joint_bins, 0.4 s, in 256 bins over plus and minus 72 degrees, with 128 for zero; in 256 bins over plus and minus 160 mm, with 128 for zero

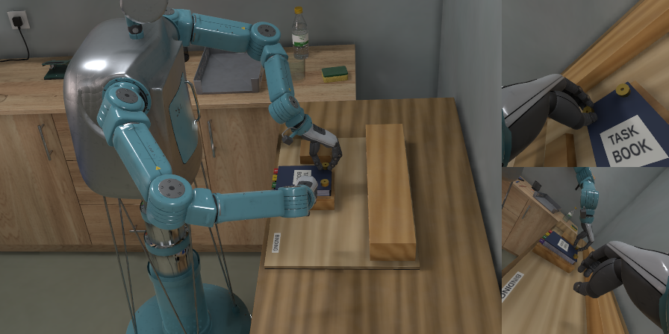R joints 64 60 -77 85 135 -52 -81, 474 -234 1001, 7 34 -94, 19 92 35, 21, tips 15 29 125, 24 64 126, 6 65 125. L joints 77 16 -102 91 34 -76 97, 508 38 933, 0 0 -100, -99 -13 0, 13, tips 17 -33 124, 23 -58 125, 7 -62 126. Torso joints 402. Base. Camera 599 -1634 2138, -15 80 -58, 99 11 -10

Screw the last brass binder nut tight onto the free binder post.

128 128 128 128 128 128 128 56 128 128 128 128 128 128 128 128 128 141 140 113 126 154 188 57 0 128 134 130 128 126 129 128 125 129 128 128 128 128
